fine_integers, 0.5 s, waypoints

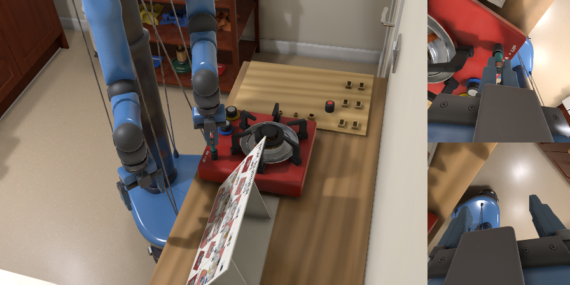R 403 -486 146, 4 -4 -100, -34 -94 2, 94. L 434 -211 151, 0 0 -100, -77 -64 0, 13. Base. Camera 1166 -1031 1259, -46 52 -71, 80 60 -8
40261,-48641,14616,30665,-5355,683,9400,43445,-21116,15096,28434,-13350,48,1256,0,0,0

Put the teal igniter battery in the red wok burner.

40247,-48686,14597,30670,-5357,685,9400,43462,-20945,12842,28452,-13335,34,20,12,-8,-3
